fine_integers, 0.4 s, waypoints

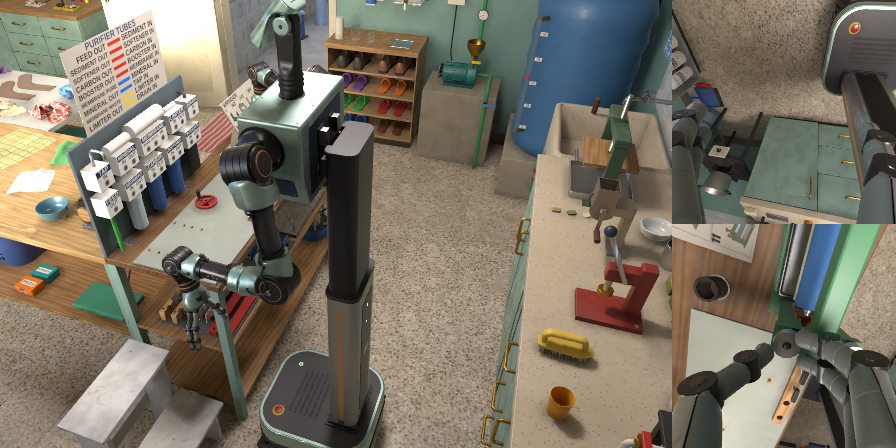R 484 -635 235, 0 0 -100, -93 -36 0, 18, tips 0 -17 145, 12 18 146, -12 19 147. L 223 313 76, -36 17 -92, -5 -99 -16, 126, tips 0 75 145, 12 -74 147, -12 -74 147. Base. Camera -484 1157 1293, 27 -74 -62, -94 -33 -1
48386,-63545,23469,25937,-17712,27,1844,0,-1734,14463,1151,1788,14641,-1151,1851,14687,22349,31283,7636,-29236,336,5563,12610,0,7513,14545,1151,-7408,14653,-1151,-7408,14653,0,0,0

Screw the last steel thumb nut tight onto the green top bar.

48360,-63711,23596,31154,-3993,22,2259,0,-2026,14565,1151,1872,14651,-1152,2086,14689,22356,31100,7694,-29235,321,5479,12610,0,7515,14544,1151,-7410,14652,-1151,-7410,14652,-3,-57,-5
